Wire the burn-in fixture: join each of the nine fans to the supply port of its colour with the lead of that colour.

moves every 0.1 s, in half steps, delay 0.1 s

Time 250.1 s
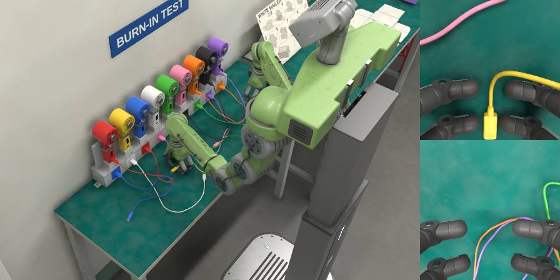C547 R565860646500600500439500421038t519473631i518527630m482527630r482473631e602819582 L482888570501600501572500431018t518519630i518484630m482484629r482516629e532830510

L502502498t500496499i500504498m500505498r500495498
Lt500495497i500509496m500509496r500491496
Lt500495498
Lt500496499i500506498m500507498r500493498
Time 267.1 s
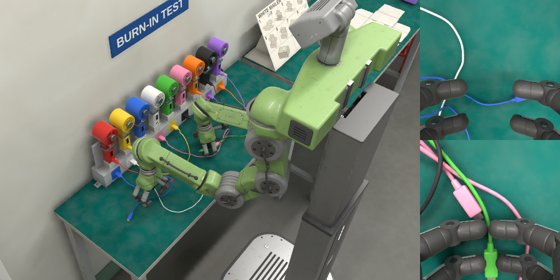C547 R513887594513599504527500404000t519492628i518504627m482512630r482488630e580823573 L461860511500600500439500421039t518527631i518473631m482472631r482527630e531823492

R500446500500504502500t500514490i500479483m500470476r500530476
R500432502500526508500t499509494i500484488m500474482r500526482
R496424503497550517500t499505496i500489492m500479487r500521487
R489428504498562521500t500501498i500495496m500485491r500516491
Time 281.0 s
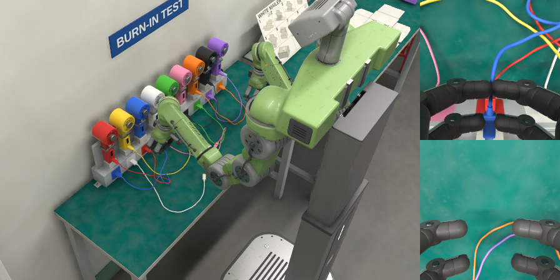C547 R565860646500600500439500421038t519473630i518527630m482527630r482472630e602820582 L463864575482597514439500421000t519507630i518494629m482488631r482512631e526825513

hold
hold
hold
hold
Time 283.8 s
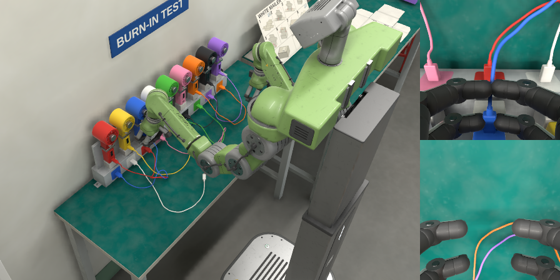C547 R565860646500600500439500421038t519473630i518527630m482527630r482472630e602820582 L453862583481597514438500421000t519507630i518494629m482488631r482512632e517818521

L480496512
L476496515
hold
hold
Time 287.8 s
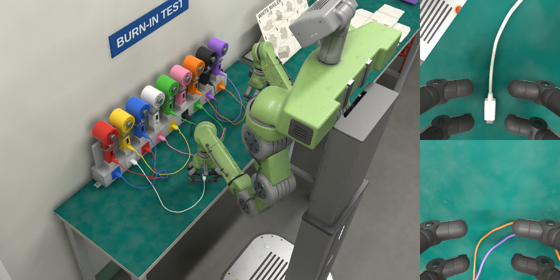C547 R565860646500600500439500421038t519473630i518527630m482527630r482472630e602820582 L509883549500600498400500498027t518522631i518479631m482479631r482521630e551831487

L502528500t500497500
L502524498t500496500i500504500m500504500r500496500
L500516498t500496500
L500510498t500499500i500501500m500501500r500499500
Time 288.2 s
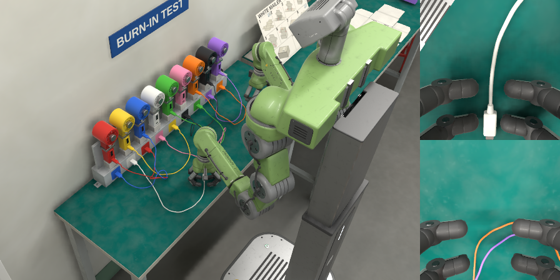C547 R565860646500600500439500421038t519473630i518527630m482527630r482472630e602820582 L509888550501600498400500498019t518518631i518483631m482483631r482517630e551832487

Lt500499498i500504498m500504498r500497498
L502504498t500497497i500508496m500507497r500493497
Lt500494497i500510495m500510496r500490496
hold
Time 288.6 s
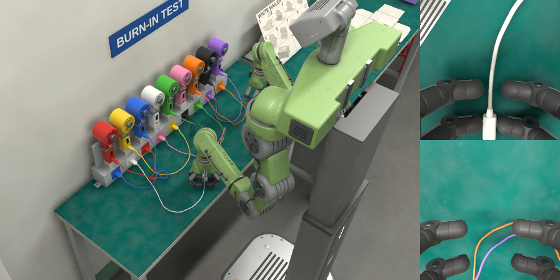C547 R565860646500600500439500421038t519473630i518527630m482527630r482472630e602820582 L509889550500600498400500498009t518515628i518490628m482487628r482513628e551832487

Lt500496500i500505499m500507498r500493498
Lt500498500
L502500498t500497500i500503500m500509497r500492497
Li500503500m500510497r500491497
Lt500497500i500503500r500490497
L500500498i500503499m500510496r500489496
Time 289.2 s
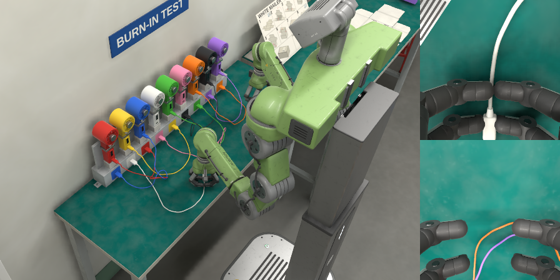C547 R565860646500600500439500421038t519473630i518527630m482527630r482472630e602820582 L509888550500600498400500498000t518510628i518496627m482488629r482513629e552832487

Lt500497499i500503499m500511496
Li500504499r500488495
Lt500497499m500512495
hold
Li500504498r500488495
L502506498
L502508498m500513495
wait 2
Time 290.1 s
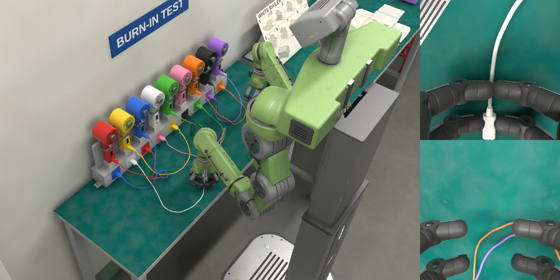C547 R565860646500600500439500421038t519473630i518527630m482527630r482472630e602820582 L509888550500600499400500498000t518508629i518496628m482488630r482512630e552832487

hold
L502502498
L502492498t500491494i500512492m500521488r500480488
L498468502t500484488i500521482m500530477r500470477
L492440510502496502500t500481485i500526477m500534470r500465470
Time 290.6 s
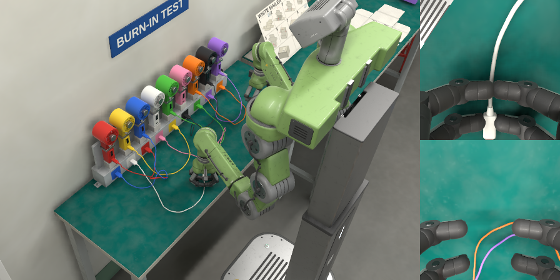C547 R565860646500600500439500421038t519473630i518527630m482527630r482472630e602820582 L509886550501600498400500498000t518507628i518496628m482489631r482512631e551831487

L484418523507476503500i500526476
L477410537511456502500
L464424558515444503500t500485488i500524478m500533472r500467472
L453450574517438505500t500488490i500520483m500530477r500471477
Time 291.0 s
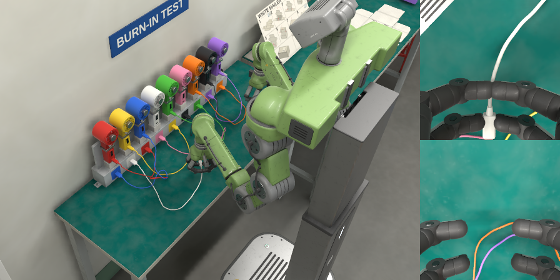C547 R565860646500600500439500421038t519473630i518527630m482527630r482472630e602820582 L505870556498600504403499476000t518506628i518496628m482488631r482512631e548829491

L447468582518436507500t500492494i500515488m500525483r500475483
L443474584516436511500t500496496i500509493m500520488r500480488
L439482583514440511500t500500499i500503497m500514493r500486493
L433490582513446512500t500505501i500496500m500508496r500492496
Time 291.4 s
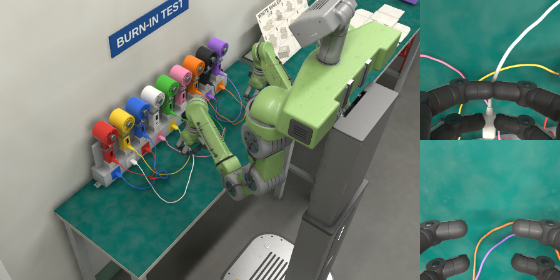C547 R565860646500600500439500421038t519473630i518527630m482527630r482472630e602820582 L491863577487598513427500431000t518508628i518496627m482488632r482512632e539828507

L427498575508466509500t500505502i500495502m500506497r500494497
L430504567505486505500
L447506543t500493496i500509494m500519488r500481488
L468504523t500483488i500522482m500530477r500471477
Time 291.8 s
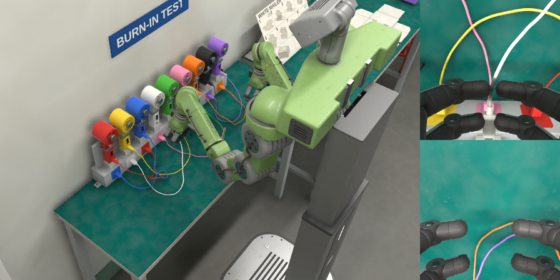C547 R565860646500600500439500421038t519473630i518527630m482527630r482472630e602820582 L477864591481597514440500420001t518511629i518494628m482488632r482512632e530823520

L487500507t500480484i500527475m500535468r500465468
Lt500485489i500522481m500533471r500467471
Lt500490493i500518486m500529477r500471477
L502500498t500494496i500513491m500525483r500475483
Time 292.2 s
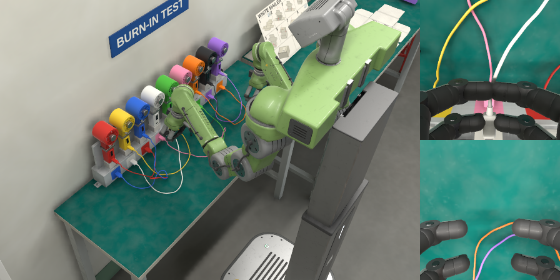C547 R565860646500600500439500421038t519473630i518527630m482527630r482472630e602820582 L475864592481597515439500421000t519507626i518496626m482488631r482512631e529823521

Lt500497498i500508495m500520488r500480488
Lt500501500i500502498m500514492r500486492
Lt500505502i500495502m500508496r500492496
L491498506500500498500t500506503i500494503m500506497r500494497
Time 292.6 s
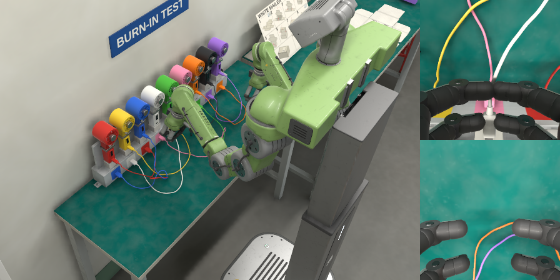C547 R565860646500600500439500421038t519473630i518527630m482527630r482472630e602820582 L475864592481597515439500421000t518509627i518496626m482488632r482512632e529823521

L476498515t500503501i500496502m500508496r500492496
L469496520500500498500t500492495i500512492m500521486r500479486
L469498520t500482487i500524480m500531474r500469474
L475498517500500500500t500481486i500526477m500535469r500465469
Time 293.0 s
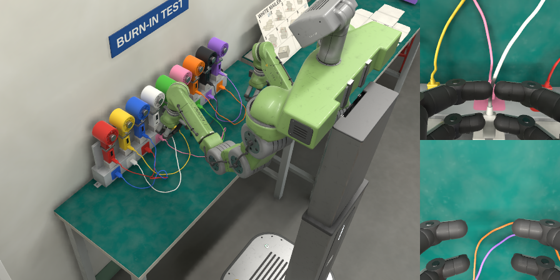C547 R565860646500600500439500421038t519473630i518527630m482527630r482472630e602820582 L470864596482597514439500421000t518508626i518496625m482488631r482512631e524819526

L484498511t500486491i500521483m500533472r500468473
L491498506t500490494i500516488m500529478r500472478
L494498503t500494497i500512492m500524484r500476484
L494494503t500498499i500506496m500519489r500481489
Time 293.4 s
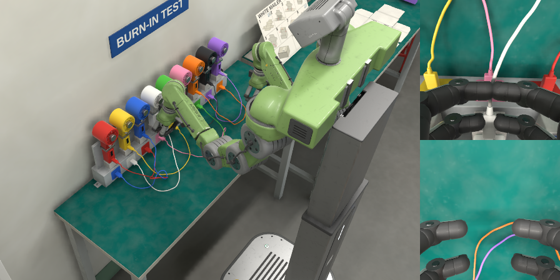C547 R565860646500600500439500421038t519473630i518527630m482527630r482472630e602820582 L467864598482597514439500421000t519507626i518496626m482488632r482512631e522817528

L494490503t500502501i500500499m500513493r500487493
L494488501t500506503i500494503m500507497r500493497
L494486503t500506502i500493503m500506497r500494497
L493488503500500502500t500503501i500496502m500508496r500492496
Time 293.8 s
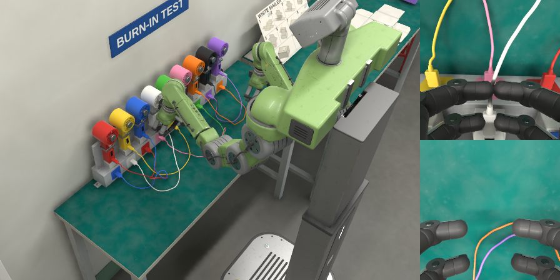C547 R565860646500600500439500421038t519473630i518527630m482527630r482472630e602820582 L467863598482597514439500421002t519511628i518494627m482488632r482512632e522817528

L493492503500500502500t500491494i500512491m500521486r500479486
L491494504t500481487i500525479m500531474r500469474
L489496506502500502500t500480485i500527476m500535468r500466469
L487496507t500483489i500524480m500535469
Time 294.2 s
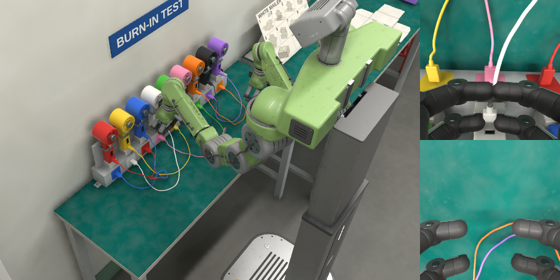C547 R565860646500600500439500421038t519473630i518527630m482527630r482472630e602820582 L466862599481597514439500421000t519507625i518496625m482488631r482512631e522816529

L487498507t499484491i500524482
L483496509r500465470
L480496512i500525480
L476496515t501484489
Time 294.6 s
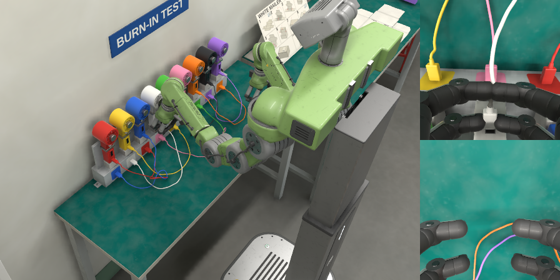C547 R566860645499600500439500421038t519473630i518527630m482527630r482472630e602820582 L466862600481597515439500421000t517506627i518496627m482488631r482512631e521815529

L474498515t501484488i500525478
hold
Lt500483488i500526478
L485494507
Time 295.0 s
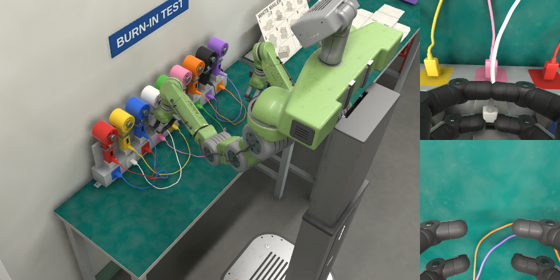C547 R565860646499600500439500421038t519473630i518527630m482527630r482472630e602820582 L464862601480597515439500421000t518506627i518496627m482488631r482512631e520815530

Lr500465469
Lt500483487i500527477
hold
L500492498
L514494487
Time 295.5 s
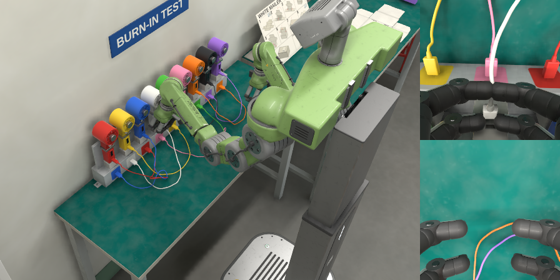C547 R565860646500600500439500421038t519473630i518527630m482527630r482472630e602820582 L464862601480597515439500421000t517506627i518496627m482488632r482512632e521815530

L541500468497500496500m500535468r500465468
L563508449497500496500
L556508454
L533502473
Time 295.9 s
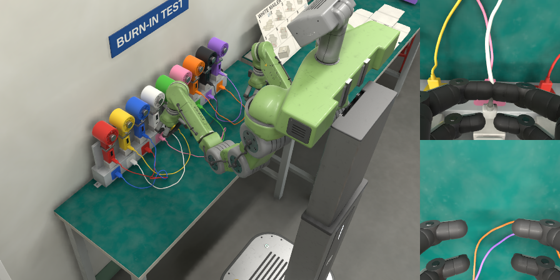C547 R565860646500600500439500421038t519473630i518527630m482527630r482472630e602820582 L473863594481597515439500421000t517506627i518496627m482488632r482512632e527821522

L514500487
L505504495
L502502498498500498500
L502500498
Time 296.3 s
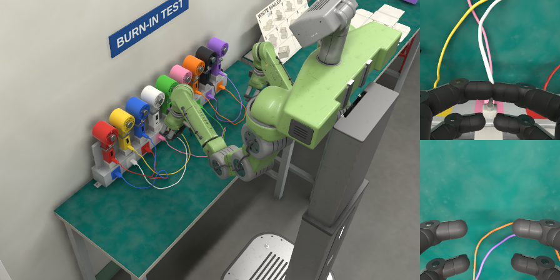C547 R565860646500600500439500421038t519473630i518527630m482527630r482472630e602820582 L475864592482597514439500421000t517506627i518496627m482488632r482512632e528822521

hold
hold
hold
hold
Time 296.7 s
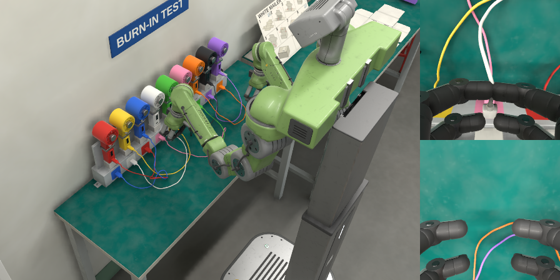C547 R565860646500600500439500421038t519473630i518527630m482527630r482472630e602820582 L475864592482597514439500421000t517506627i518496627m482488632r482512632e528822521

hold
L507500493
L517498484
L533498473
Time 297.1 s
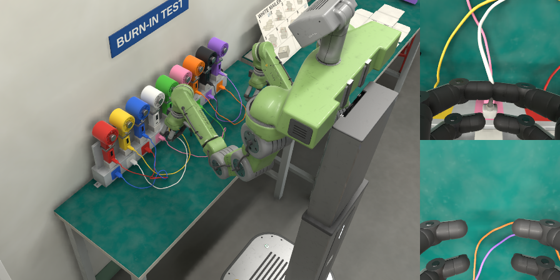C547 R565860646500600500439500421038t519473630i518527630m482527630r482472630e602820582 L476864591482597513439500421000t517506627i518496627m482488632r482512632e529822521

L549498460500502500500
L565506445497510496500
L569514434495518493500
L561528429489528488500
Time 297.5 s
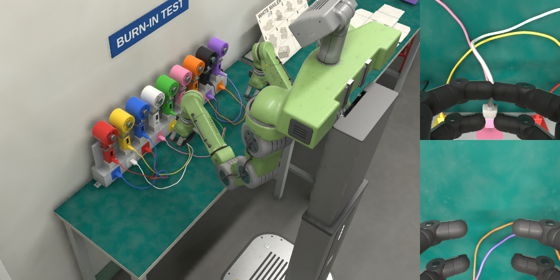C547 R565860646500600500439500421038t519473630i518527630m482527630r482472630e602820582 L489865580485598513434500425000t517506627i518496627m482488632r482512632e537828510

L553540426485538487500
L549546425483542485500
L546548424483542485500
L543548430484538489500
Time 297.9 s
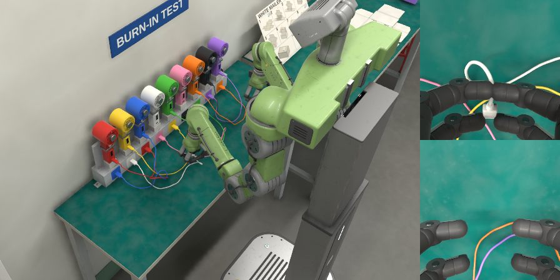C547 R565860646500600500439500421038t519473630i518527630m482527630r482472630e602820582 L500874564497600505415500447000t517506627i518496627m482488632r482512632e543830499

L541550439486532492500
L528548458491520496500
L514542477495510497500
L504528491
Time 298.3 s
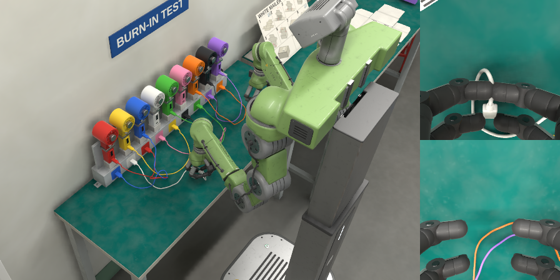C547 R565860646500600500439500421038t519473630i518527630m482527630r482472630e602820582 L506883555501600498408500461000t517506627i518496627m482488632r482512632e547831493

L502518498t501483487i500526478
Lt501490492i500517487m500526479r500474479
L502508498498500500500t501506501i500495499m500504493r500496493
Lt500519504i500479503m500487498r500513498
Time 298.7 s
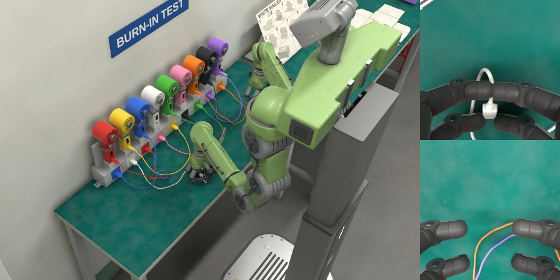C547 R565860646500600500439500421038t519473630i518527630m482527630r482472630e602820582 L506886555501600498408500462000t518507627i518496627m482488631r482512631e548832493

Lt500522505i500475504m500483499r500516499
Lt500519504i500477504m500482502r500518502
Lt500507501i500490501m500492501r500509501
L502496498t500501500i500498500m500498501r500502501
